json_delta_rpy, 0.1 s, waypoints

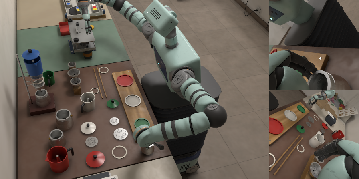R 472 -328 257, 0 0 -100, 9 100 0, 81, tips 13 -10 103, 18 89 104, 3 90 105. L 326 392 61, 0 0 -100, 50 86 0, 42, tips 13 -11 105, 18 -65 105, 3 -65 105. Base. Camera 655 1101 1177, -23 -67 -70, -96 28 4

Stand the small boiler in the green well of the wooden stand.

{"right": {"position": {"x": 0.7, "y": -0.9, "z": -0.6}, "thumb": {"thumb_x": -0.1, "thumb_y": 0.0, "thumb_z": 0.0}}, "left": {"position": {"x": -0.5, "y": -4.1, "z": 21.1}, "rotation": {"roll": 0.0, "pitch": -0.1, "yaw": 0.3}, "grip": 0.34, "thumb": {"thumb_x": 1.9, "thumb_y": -28.2, "thumb_z": -7.0}, "index": {"index_x": -0.8, "index_y": 18.9, "index_z": -4.0}, "middle": {"middle_x": 0.7, "middle_y": 10.7, "middle_z": -2.7}}, "base": {"forward": -0.3, "left": -0.1, "turn_left": 0.0}}
